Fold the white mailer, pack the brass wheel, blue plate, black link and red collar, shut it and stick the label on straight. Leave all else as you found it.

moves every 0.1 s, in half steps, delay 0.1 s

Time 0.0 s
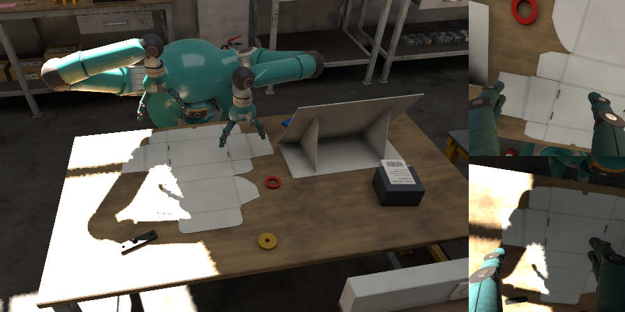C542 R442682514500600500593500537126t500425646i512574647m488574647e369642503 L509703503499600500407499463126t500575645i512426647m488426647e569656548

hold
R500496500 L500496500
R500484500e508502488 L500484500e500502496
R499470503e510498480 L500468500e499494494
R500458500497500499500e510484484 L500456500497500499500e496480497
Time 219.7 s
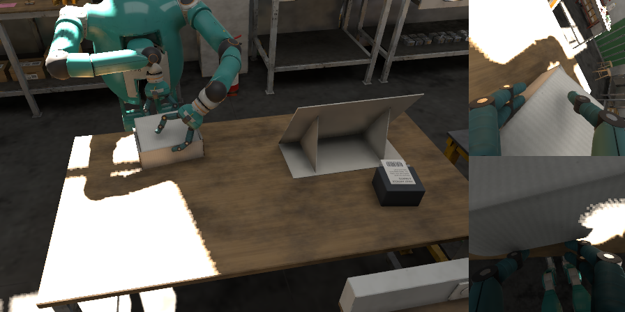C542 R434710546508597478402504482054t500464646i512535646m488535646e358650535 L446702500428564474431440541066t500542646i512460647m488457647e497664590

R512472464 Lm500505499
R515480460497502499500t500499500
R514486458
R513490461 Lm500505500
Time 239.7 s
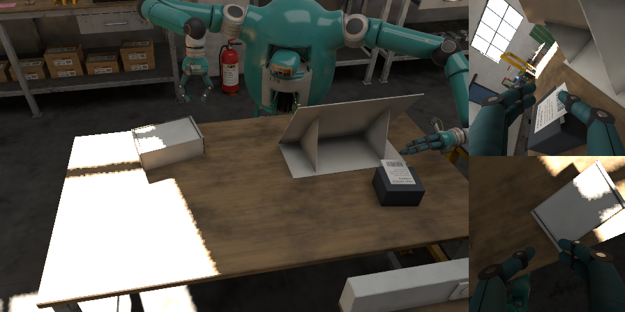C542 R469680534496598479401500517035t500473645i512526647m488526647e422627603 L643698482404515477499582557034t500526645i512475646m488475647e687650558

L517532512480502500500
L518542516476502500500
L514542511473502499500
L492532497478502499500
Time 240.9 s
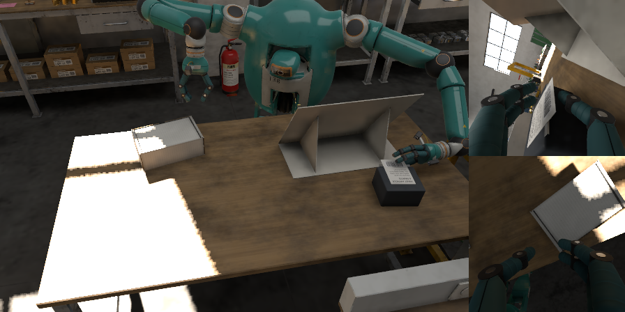C542 R469680534496598479401500517035t500473645i512526647m488526647e422627603 L636708480404508475499594534034t500526645i512475646m488475647e685660556

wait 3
Lt500495500i500505500m500506500
L501500497
Lt500495500i500505500m500506500
Lt500495500i500505500m500506500
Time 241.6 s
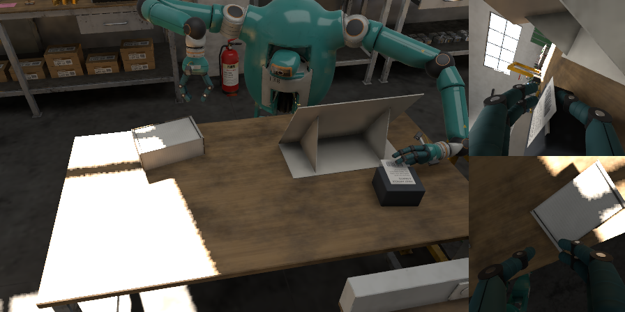C542 R469680534496598479401500517035t500473645i512526647m488526647e422627603 L636708480404508475499594534025t500522645i512479647m488480647e684660555

Lt500495500i500505500m500506500
Lt500495500i500505500m500506500
Lt500495500i500505500m500506500
Lt500495500i500505500m500506500
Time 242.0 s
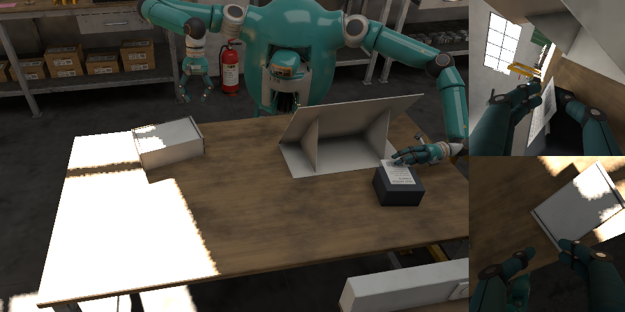C542 R469680534496598479401500517035t500473645i512526647m488526647e422627603 L636708480404508475499594534014t500517645i512484647m488486647e684660555

Lt500495500i500505500m500506500
Lt500495500i500505500m500506500
Lt500495500i500505500m500506499
Lt500495500i500505500m500501499
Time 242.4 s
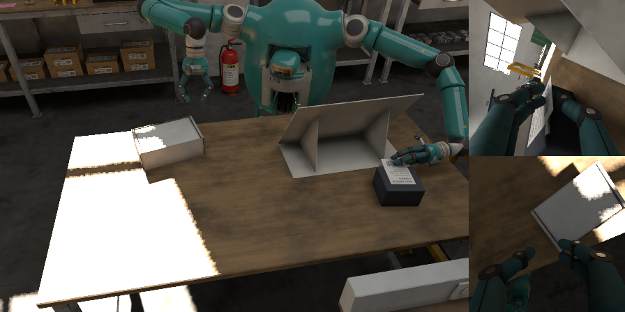C542 R469680534496598479401500517035t500473645i512526647m488526647e422627603 L636708480404508475499594534003t500511646i512490647m488492648e684660555

L500502500t500501500i500505500m500501499
Lt500498499i500501499m500505498
Lt500495497i500503498m500509497
Lt500489495i500505496m500512495
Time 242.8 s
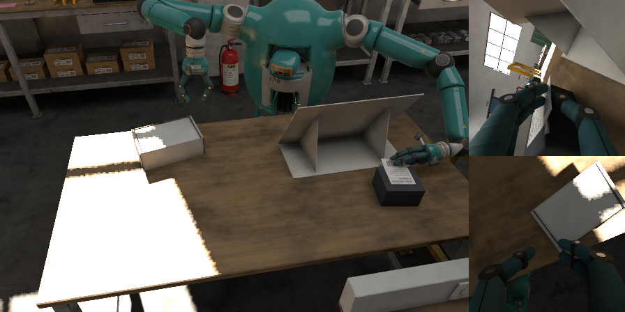C542 R469680534496598479401500517035t500473645i512526647m488526647e422627603 L636708480404508475499594534000t500510646i512494646m488492647e684660555

Li500505497
hold
L502500499i500505498m500512495
L505488502
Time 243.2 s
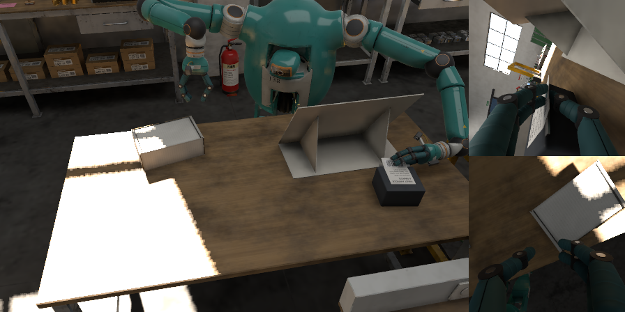C542 R469680534496598479401500517035t500473645i512526647m488526647e422627603 L636708480404508475499594534000t500507645i512495645m488492647e684660555

L508472503t500492496
L515456504m500510496
L519446502i500507497m500508497
L522438499504500500500
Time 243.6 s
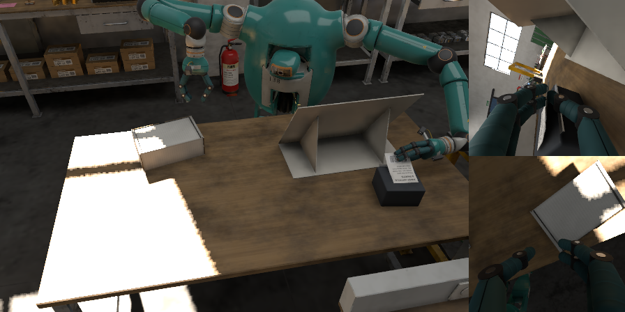C542 R469680534496598479401500517035t500473645i512526647m488526647e422627603 L638702480404509475499594534000t500508645i512494645m488495646e686656557

L522430496511500499500
L523418493522500501500
L521412493533500500500
L520406491538500500500
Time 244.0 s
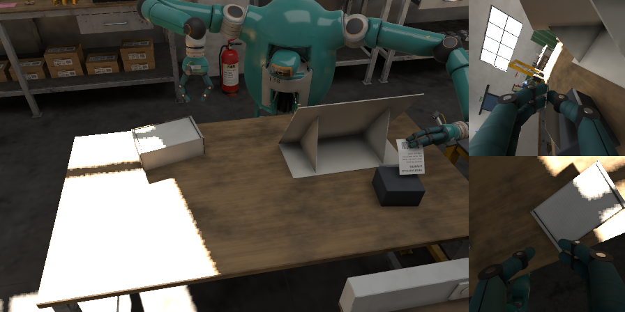C542 R469680534496598479401500517035t500473645i512526647m488526647e422627603 L643686479404512476499589545000t500508645i512494645m488495647e688647560

L518400492536500501500
L516396497525500502500
L514394502512500501500
L509396509
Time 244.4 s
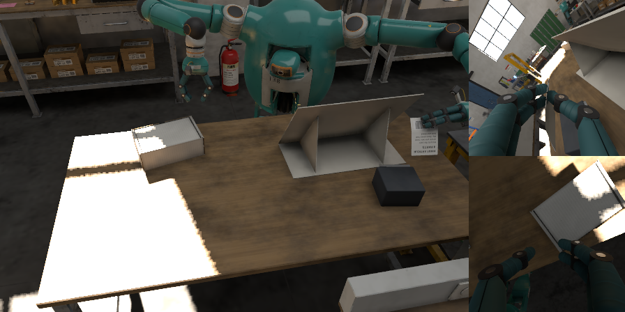C542 R469680534496598479401500517035t500473645i512526647m488526647e422627603 L647664478404517479500577563000t500508645i512494645m488495647e688637561

L504398514494500501500
L499402522487500500500
L496410529485500500500
L495428527485500500500
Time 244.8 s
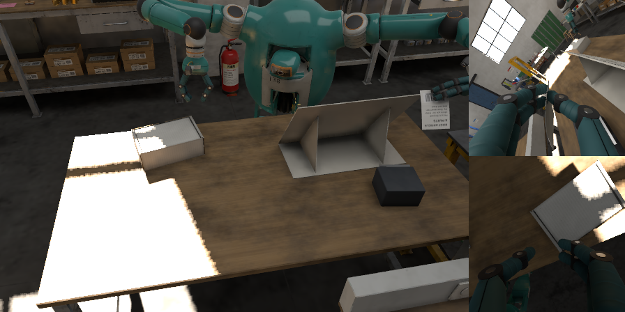C542 R469680534496598479401500517035t500473645i512526647m488526647e422627603 L647642482404516478500581559000t500508645i512494645m488495647e690629567

L497448521487502501500
L499472512
L499490503498500501500
hold
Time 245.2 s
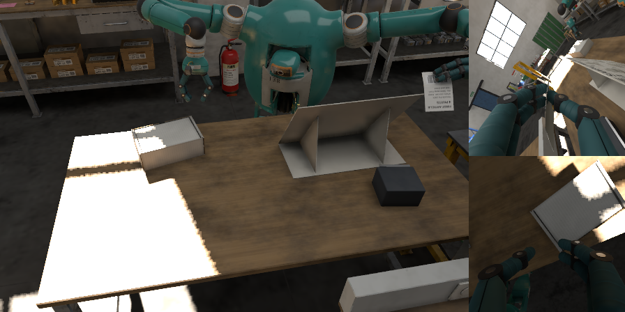C542 R469680534496598479401500517035t500473645i512526647m488526647e422627603 L647633486403513478499585553000t500508645i512494645m488495647e691625573

hold
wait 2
L500502500
L500504500
hold
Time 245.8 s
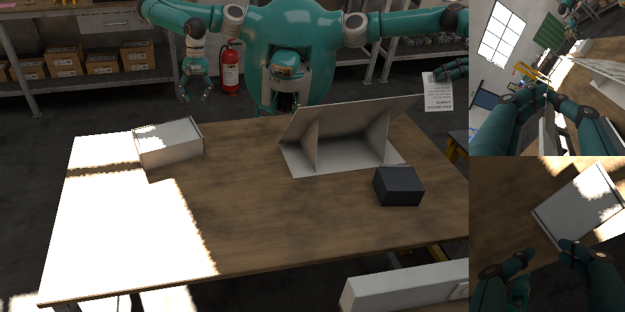C542 R469680534496598479401500517035t500473645i512526647m488526647e422627603 L647633486404513477499585553000t500508645i512494645m488495647e691625573

hold
hold
hold
Li500508496m500507497 B499497502
B497494504
